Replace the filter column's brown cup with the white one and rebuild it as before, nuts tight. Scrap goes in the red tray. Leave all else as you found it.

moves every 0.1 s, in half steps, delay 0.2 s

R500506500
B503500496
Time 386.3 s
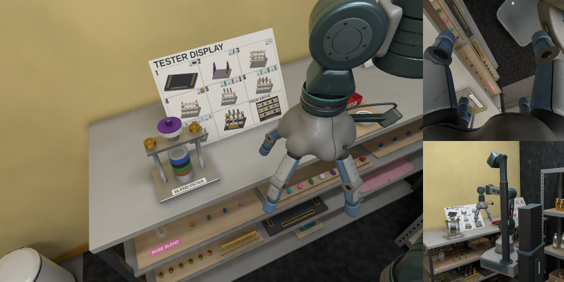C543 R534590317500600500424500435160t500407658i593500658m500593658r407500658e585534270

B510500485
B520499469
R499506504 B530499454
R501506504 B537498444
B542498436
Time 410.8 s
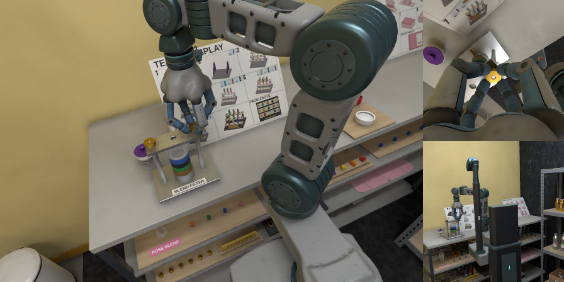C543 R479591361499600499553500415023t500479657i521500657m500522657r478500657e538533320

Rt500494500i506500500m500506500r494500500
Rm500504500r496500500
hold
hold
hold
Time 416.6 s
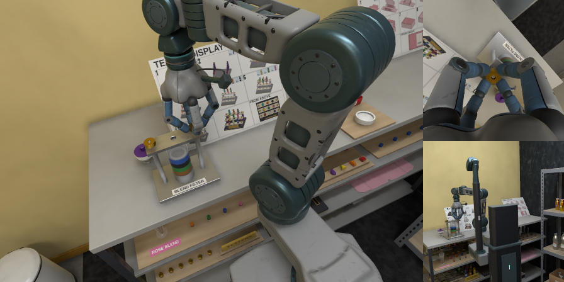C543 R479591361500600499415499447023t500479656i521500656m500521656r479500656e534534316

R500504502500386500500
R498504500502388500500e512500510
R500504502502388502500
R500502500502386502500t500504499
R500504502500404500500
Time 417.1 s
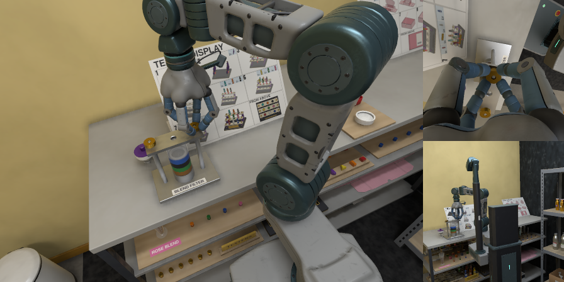C543 R479591361500600500501500400022t500479655i521500656m500521656r479500656e537533319

R500504500500430500500t500503499i493500497m500493497r507500497
R500504500500462500500t500501499i498500499m500498499r503500499
R500504500500486500500t500499500i501500500m500501500r499500500e499500494
Rt500497500i503500500m500503500r497500500
Rt500497500i503500500
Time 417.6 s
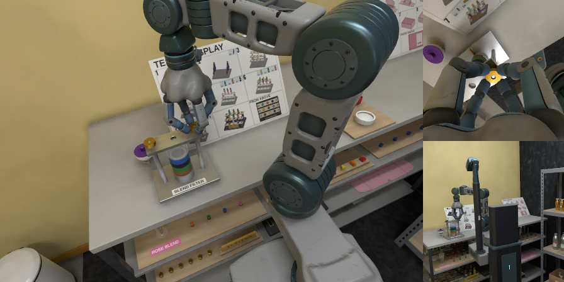C543 R479591361500600499553499416024t500478656i522500656m500522656r478500657e538533321

hold
Ri503500500m500503500r497500500
R500502500t500498501i503500501m500503501r497500501
Rt500497501i503500501m500503501r497500501
Rt500497501m500503501
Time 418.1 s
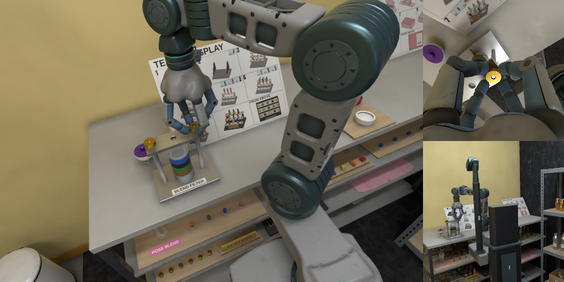C543 R479591361500600499553499415031t500475656i526500656m500526656r474500657e538533320

Ri502500501r498500500
hold
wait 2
R500504500500506500500
R500502500502528500500
R500500500502552500500
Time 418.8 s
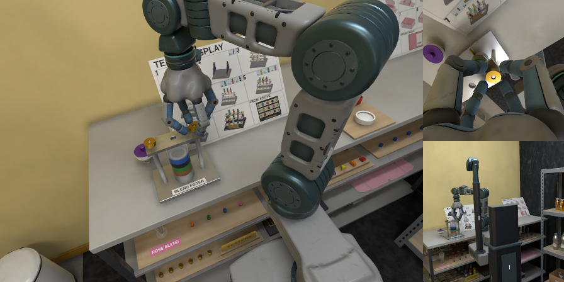C543 R479591361500600499553499415037t500472657i528500658m500528657r472500657e538533320

R500500500500580500500
R500500500500602500500
R500502500500612500500e493502495
R500502498500614500500
R500502500498612500500e493500495
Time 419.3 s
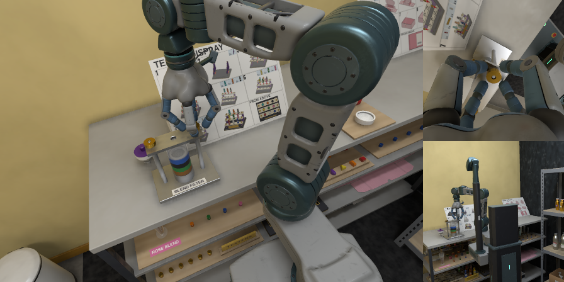C543 R479590361500600500489500401037t500472657i528500658m500528657r472500657e536534318

R498504500498612500500
R500506502498612500500e493500495
R500504500500612500500
R502502500500614500500e493500493
R500502498500614500500
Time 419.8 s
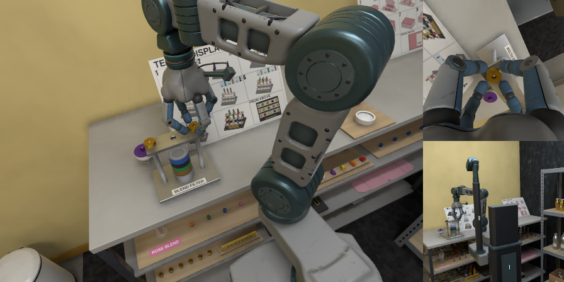C543 R479591361500600500409500459037t500472657i528500658m500528657r472500657e534534316

R500504500500612500500e492500491
R500506500500612500500
R502504502500614500500e492500491
R498502498500614500500
R500504500500614500500e490500491
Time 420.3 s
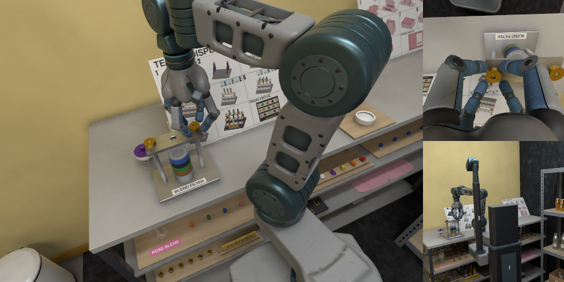C543 R479590361500600500419500558037t500472657i528500658m500528657r472500657e532534313

R500504500500612502500
R502506500500612502500e490500488
R500504500500612500500
R500506500498614500500e485500484
R498506500500610500500t500505500i493500499m500494500r506500500
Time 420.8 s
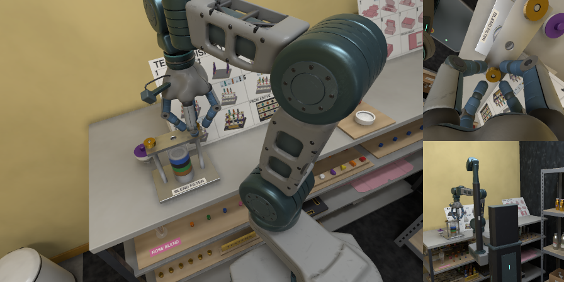C543 R479590361500600500509500600037t500472657i528500658m500528657r472500657e528534310

R502506500500596502500t500502500i497500499m500498499r502500499
R500504498500572502500t500503499i493500498m500494498r506500498
R500506500500538500500t500504500i496500500m500496500r504500500
R500506502498508500500t500503501m500497501r505500501
R500504500498474502500t500503501i503500501m500498501r499500501
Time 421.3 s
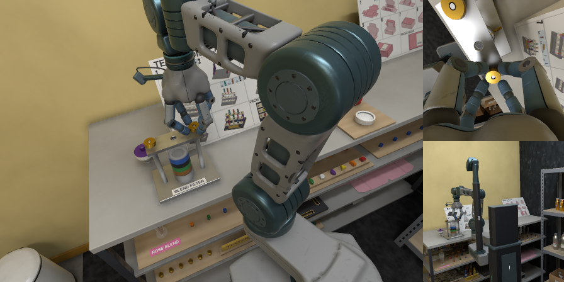C543 R479591361500600500579500561029t500476657i523500656m500524656r476500656e525534307

R500504500500446502500t500500499i499500499m500499499r501500499
R500504502500418502500t500503498i493500497m500494497r506500497
R500502500500398500500t500506497i489500495m500489495r511500495
R500500500500388500500t500506497i489500496r512500495
R500502500500386500500
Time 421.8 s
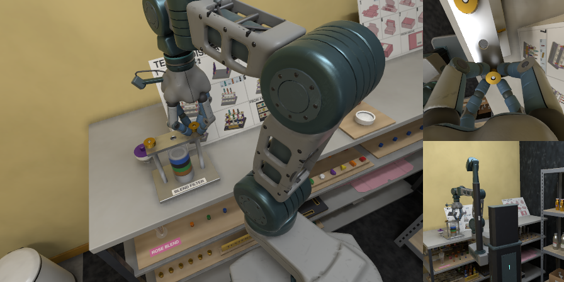C543 R479591361500600500546500589024t500478657i520500656m500521657r478500657e528534309

R500502500500386500500i491500496
R500502502500388500500
R500504502500388500500e517498515
R500504502500388502500i490500495
R502504500500386502500
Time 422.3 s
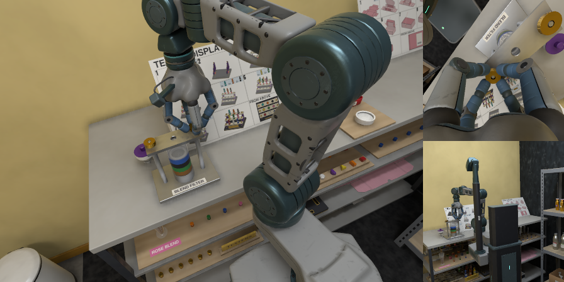C543 R479591361500600499447501585022t500479656i520500657m500520656r479500657e532534314

R500504502500386500500e510500512
R500504502500388500500
R500504500500388500500
R500504502500388500500e510500509
R500504502502388502500
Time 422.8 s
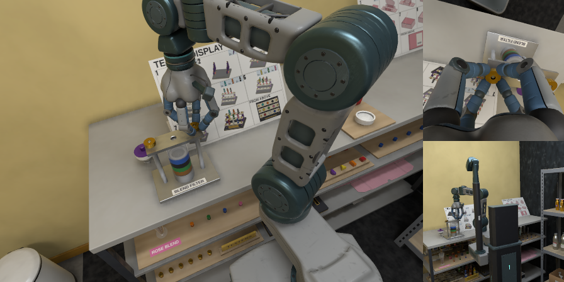C543 R479591361500600499400500496022t500479656i520500657m500520656r479500657e535533318

R500502500500388502500
R500502502500386500500e508500511
R500504502502386500500
R500502500500388500500
R498502502500388500500e506500509
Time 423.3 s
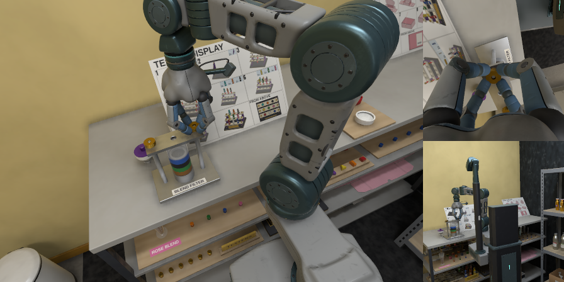C543 R479591361500600499453499412022t500479656i521500656m500521656r479500657e538533320

R498504500502390502500
R500502500502408502500
R500502502500430500500t500503499i492500497m500493497r507500497
R500502500500462500500t500501500i497500499m500497499r503500499
Rt500499500i501500500m500501500r499500500
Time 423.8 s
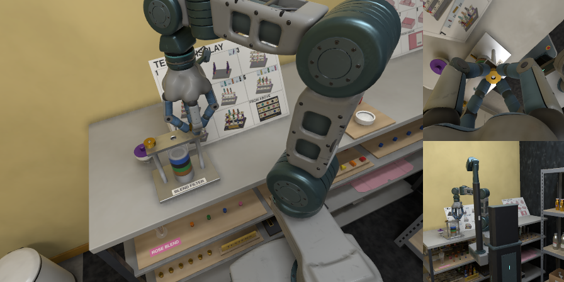C543 R479591361500600499543500410022t500479656i521500656m500521657r479500657e539533323

Rt500497500i503500500m500503500r497500500
R500504500500500500500t500496500i504500500m500504500r497500500
Rt500497500
Ri504500500m500503500r497500500
Rt500498500m500503500r497500500
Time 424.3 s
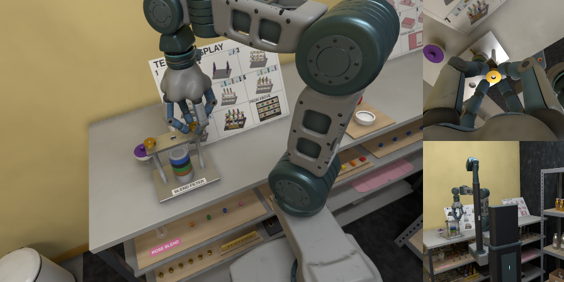C543 R479590361500600499553500416030t500475656i524500657m500524657r476500657e539533323

Rt500498501i503500500r497500500
Rt500498501
hold
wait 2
R502504500500506500500m500501500
R500502500500526500500e493500505
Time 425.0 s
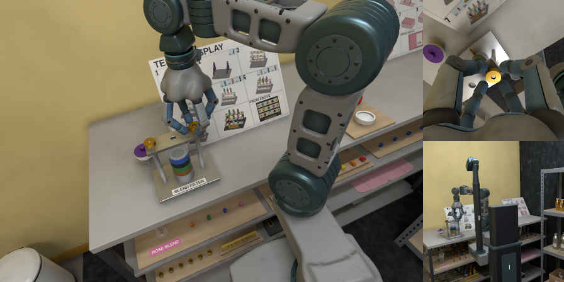C543 R479590361500600499553500415036t500472657i528500657m500528657r472500657e539533323

R500500500500552500500e487500506
R500502500500582500500
R500506500498602498500e489500496
R500508498498612498500e487498498
R500506502500614498500e491500495
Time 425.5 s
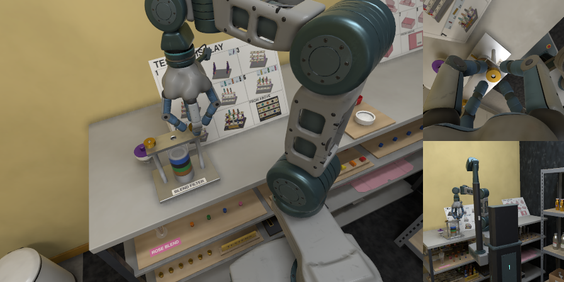C543 R479590361499600499510500401037t500472657i528500657m500529657r472500657e537533323

R500508500500614498500e493502493
R500506500500614500500e493500495
R500506500500614500500
R500506500500614498500e495500495
R500506498500612498500e494500501
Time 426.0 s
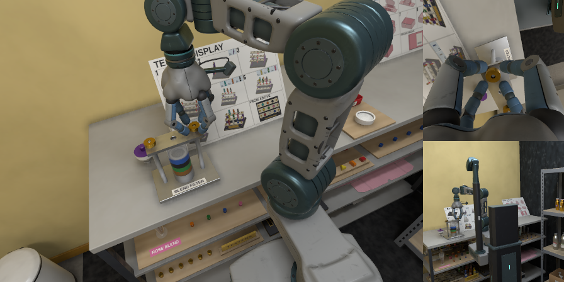C543 R479590361499600499419499441037t500472657i528500657m500529657r472500657e536533321

R500506502500614500500
R502508502500614500500e495498497
R500506498500612498500e494498501
R500506502500614498500e496498501
R500508500500614500500e497498496
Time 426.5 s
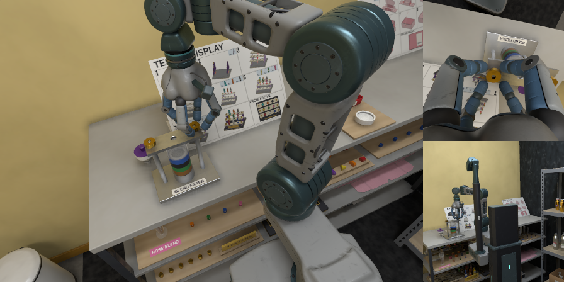C543 R479590361500600499408500540037t500472657i528500657m500529657r472500657e535533320

R500506500500614500500e497498496
R500506500500612500500e495498497
R500506500500612500500
R500506500500614500500e497500494
R500506500500614498500
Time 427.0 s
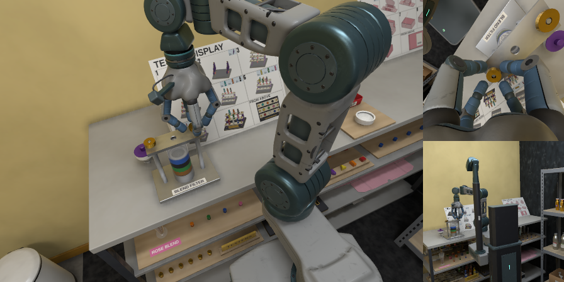C543 R479590361500600499488501599037t500472657i528500657m500529657r472500657e534534318

R500506502500610498500t500505500i495500500m500495500r505500500e495500495
R500508498500592500500t500511500i489500500m500489500r511500500
R502506500500570500500t500508500i492500500m500492500r508500500
R502504500500538500500t500503498i496500498m500496498r505500498
R500504500500508500500t500505497i492500496m500493496r507500496
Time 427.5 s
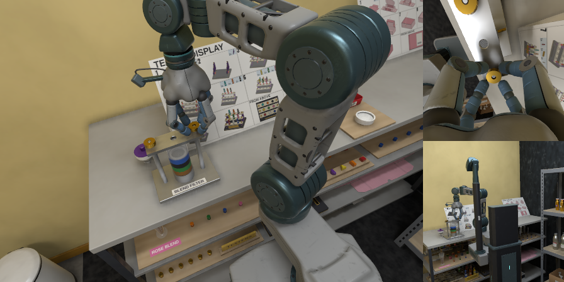C543 R479591361500600499573501568025t500478658i523500657m500522657r478500658e533534316

R500504502500476500500t500506496i489500494m500490494r509500494
R500502500500446500500r509500495
R500502500500418502500m500491496r508500496e505498507
R500504500500398502500
R500504500500388502500e507500507
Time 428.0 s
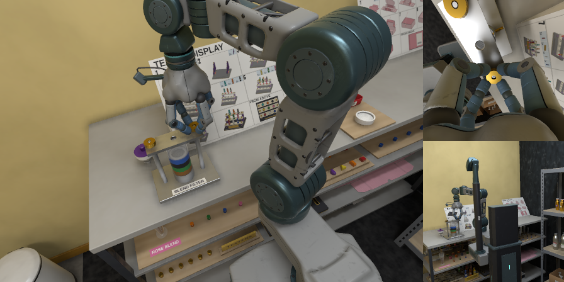C543 R479591361500600499562501578023t500479656i522500657m500521656r479500656e533534317

R500504502502386502500
R500504500502386502500e507500505
R500504500500386500500
R500504500500386500500e505500507
R500504500500386502500
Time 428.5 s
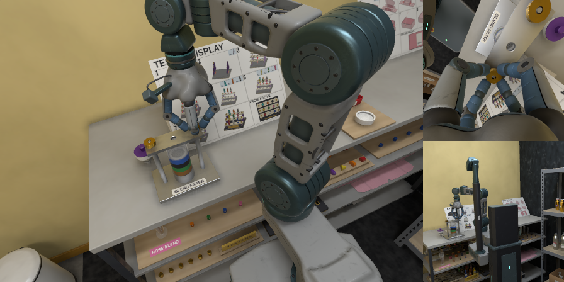C543 R479591361499600499466501594023t500479656i521500656m500521656r479500656e535534319

R500504500500386502500e507500503
R500504500500386502500
R500504498500386502500e505500505
R500504500500386502500
R500504498502386500500e507502505
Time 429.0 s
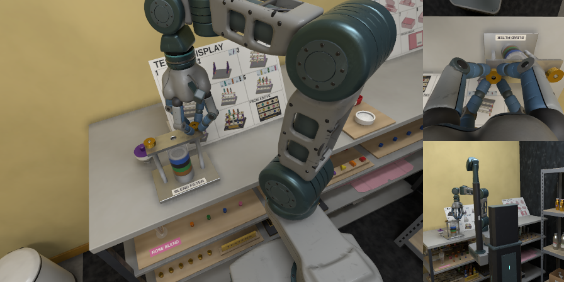C543 R479591361499600499402500517023t500479656i521500656m500521657r479500656e537533321

R500504500502386500500
R502504498500386502500e507500507
R500504500500386502500
R500504498500386502500e507500507
R500506500502386500500
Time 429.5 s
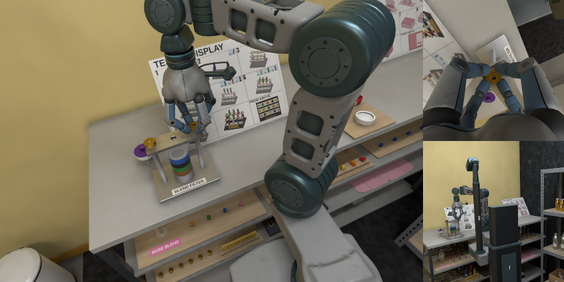C543 R479590361499600499435499424023t500479656i521500656m500521656r479500656e538533323

R502506500502386500500e512500508
R502506500500390502500
R502504498500406502500
R500504500500428500500
R500502500500460500500e492500499
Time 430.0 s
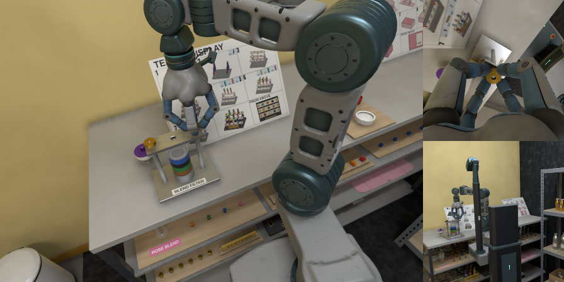C543 R479591361500600499531499405022t500479656i521500656m500521656r479500656e540533326

R500500500e483500493
R502500498e483500495
Re491500497
hold
R500506500500500500500
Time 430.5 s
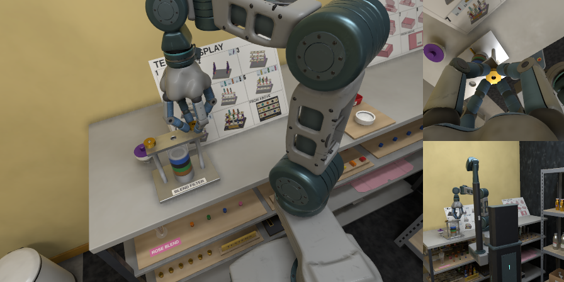C543 R479589361500600499553499416022t500479656i521500656m500521656r479500656e537533326

hold
hold
hold
R502506500t500504498i491499496m500491495r509499496
hold
hold
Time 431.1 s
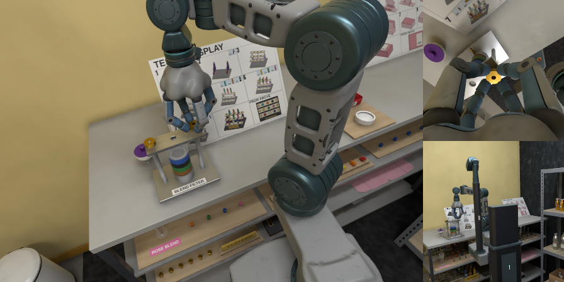C543 R479589361500600499553499416022t500479656i521500656m500521656r479500656e537533326

hold
R500502500
R500488500i491499496m500491496r509499496e500484500
R500470500t500505499i491499496r509499496e500466500
R502456500i491499496r509499496e500454498
R500450500i491499496r509499496e499454496
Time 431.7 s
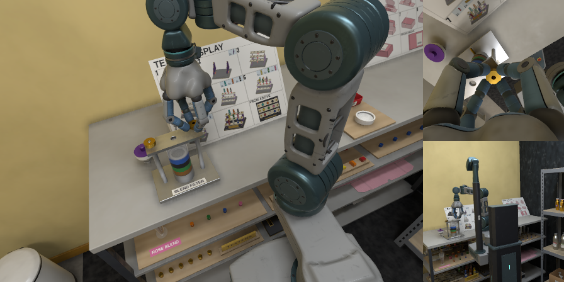C543 R479587361500600499553499415023t500479656i521500656m500521656r479500656e537530325

R500452500t500505498i491499496r509499496e500454498
R500460500i491498496r509498496e500456502
R500474500i491498496r509498496e501464504
Ri491498496r509498496e500482502
Ri491498496r509498496
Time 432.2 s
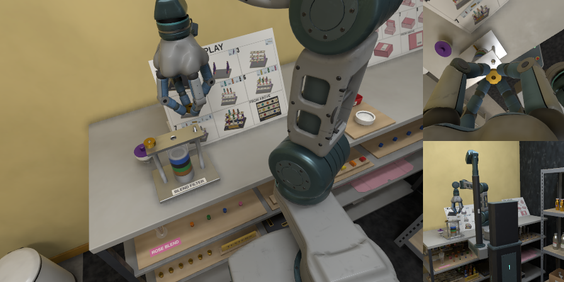C543 R479574361500600499553500415022t500479657i521500656m500521656r479500656e537517326

Ri491498496r509498496
Ri491498496r509498496
Ri491498496r509498496
Ri491498496r509498496
Ri491498496r509498496e502502512
Ri491498496r509498496e497502519
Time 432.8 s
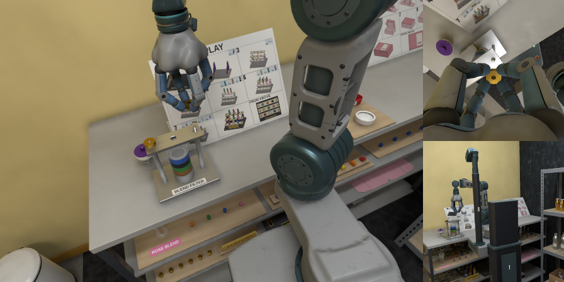C543 R479573361500600499553499415022t500479657i521500656m500521656r479500656e537517326

Ri491498496r509498496e489502516
Ri491498496r509498496e484502511
R498508498500502500500i491498496m500492496r509498496
R495508497500506500500i491498496r509498496e495506527
R488512490502510500500i491498496r509498496e497510539
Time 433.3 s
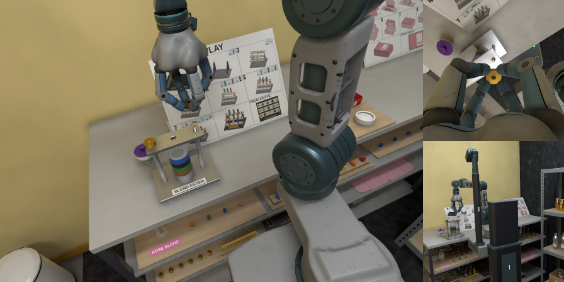C543 R479573361500600499553500415023t500479657i521500656m500521656r479500656e535517329

R476518480502518500500i491498496r509498496e492514536
R464520468500526500500i491498496r509498496e486514523
R457520461498532500500i491498496r509498496
R455522461498536500500i491498496m500492497r509498496
R453522461500536500500t500505497i491498496r509498496
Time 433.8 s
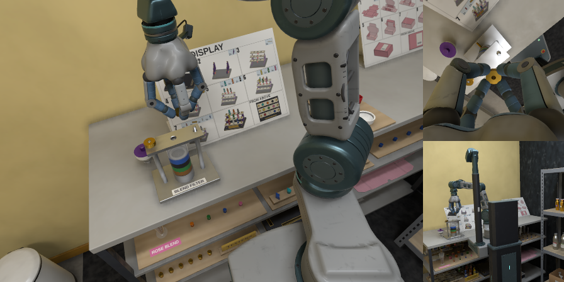C543 R472576355500600500536500407023t500479657i521500656m500521656r479500656e531521337

R452522459500536502500i491498496r509498496
R452520459500536502500i491498496r509498496
R455520461500536502500t500505498i491498496m500491496r509498496
R452520459498536500500i491498496r509498496
R452520459498536500500i491498496r509498496
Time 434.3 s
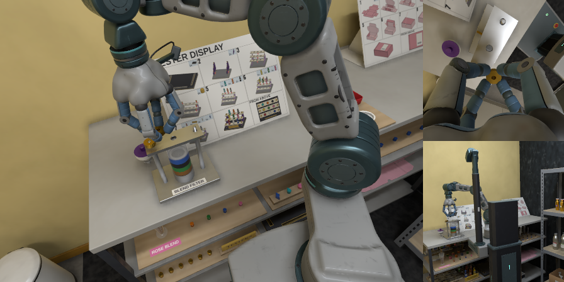C543 R459581344500600501503501400023t500480656i521500656m500521656r479500656e523526337

R455522461500536502500i491498496r509498496
R457526463500536502500i491498496r509498496
R460532466500536502500i491498496r509498496
R458540467500536500500i491498496r509498496
R462548468500536500500i491498496r509498496
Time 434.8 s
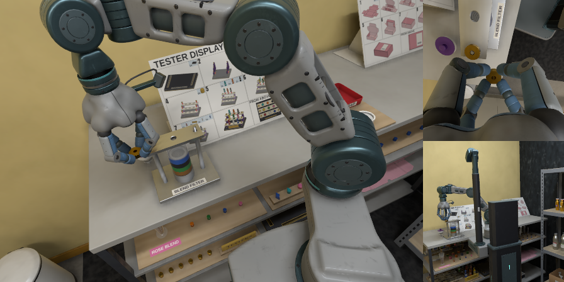C543 R447587334500600500470500405023t500479656i521500656m500521656r479500656e513532334

R464556470500536502500i491498496r509498496
R469566475500536502500i491498496r509498496
R472576476500534502500i491498496r509498496
R474588480500534500500i491498496r509498496
R481598483500534500500i491498496r509498496
